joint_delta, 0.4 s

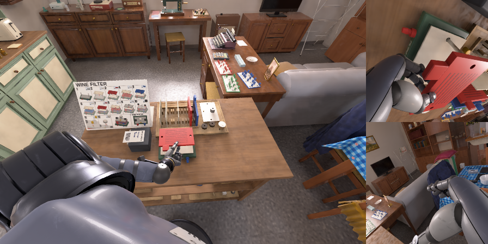R joints -10 46 64 126 82 -75 52, 408 -451 566, 61 63 -48, 78 -59 22, 96, tips 15 -12 123, 21 106 124, 4 106 125, -13 107 122, -28 104 102. L joints -6 48 -51 115 -31 -65 -92, 413 290 126, 97 23 -3, 4 -6 100, 6, tips 15 -37 124, 25 -59 125, 3 -57 125, -10 -43 56, -22 -42 51. Torso joints 897. Base. Head 35 51. Camera 113 44 783, 52 36 -78, 57 -82 0

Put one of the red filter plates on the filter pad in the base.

L501496499490498506503494t502468483i496516493m502516491r500500500l500500500 B500500500
